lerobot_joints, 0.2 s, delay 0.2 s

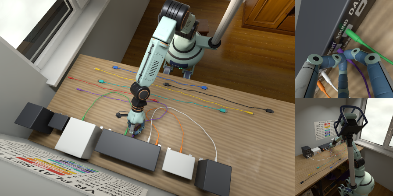R joints 13 26 90 39 16 135, 671 -117 829, 63 0 -77, -77 1 -63, 0, tips 0 -3 140, 9 2 144, -9 3 144. Torso joints 97. Base. Camera 795 49 1649, -38 -18 -91, -31 95 -6
{"j1.pos": 12.7, "j2.pos": 26.0, "j3.pos": 90.3, "j4.pos": 38.7, "j5.pos": 15.8, "j6.pos": 135.0, "grip.pos": 0, "thumb_x.pos": 0.0, "thumb_y.pos": -2.9, "thumb_z.pos": 140.0, "index_x.pos": 9.3, "index_y.pos": 2.4, "index_z.pos": 143.7, "middle_x.pos": -9.0, "middle_y.pos": 2.8, "middle_z.pos": 144.0, "t1.pos": 96.7, "forward.pos": 0.0, "left.pos": 0.0, "turn_left.pos": 0.0}

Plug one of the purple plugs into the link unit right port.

{"j1.pos": 13.0, "j2.pos": 25.5, "j3.pos": 92.4, "j4.pos": 50.5, "j5.pos": 13.8, "j6.pos": 122.9, "grip.pos": 7, "thumb_x.pos": 0.0, "thumb_y.pos": -18.1, "thumb_z.pos": 146.1, "index_x.pos": 15.3, "index_y.pos": 8.3, "index_z.pos": 145.7, "middle_x.pos": -15.0, "middle_y.pos": 8.8, "middle_z.pos": 146.0, "t1.pos": 96.7, "forward.pos": 0.1, "left.pos": 0.0, "turn_left.pos": 0.0}
